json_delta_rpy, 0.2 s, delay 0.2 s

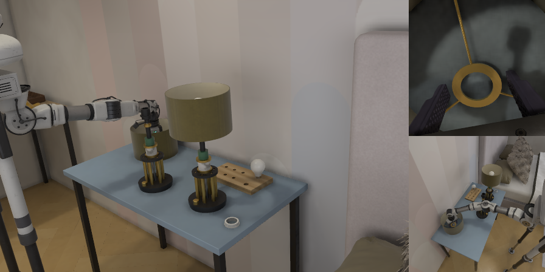R 911 115 29, 0 0 -100, 49 87 0, 73. Base. Camera -263 -1458 802, 65 67 -35, 69 -72 -8

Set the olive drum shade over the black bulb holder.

{"arm": {"position": {"x": 0.0, "y": 1.1, "z": 6.0}, "grip": 0.43}}
